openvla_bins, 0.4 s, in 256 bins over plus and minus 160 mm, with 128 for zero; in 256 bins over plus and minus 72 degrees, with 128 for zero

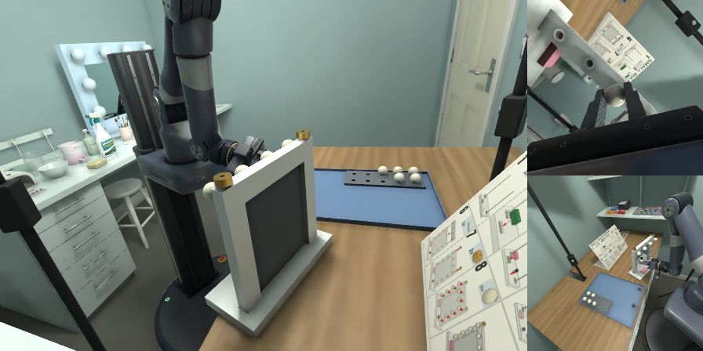R 41 -8 630, 86 32 -39, 47 -80 38, 28. Base. Camera 454, -12 -90 -43

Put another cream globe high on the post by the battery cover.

135 128 122 128 128 128 1 128 128 128
